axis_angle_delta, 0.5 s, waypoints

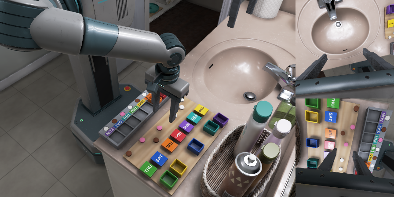R 576 -176 87, -1 0 -100, -100 -9 1, 57. L 550 282 243, 0 0 -100, 0 -100 0, 128. Camera 899 -579 726, -47 48 -74, 71 70 0

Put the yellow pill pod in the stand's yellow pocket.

right position: 14.2 -8.9 -1.4; rotation: -0.06 -0.44 -0.90 1.0
left position: 0.0 0.0 0.0
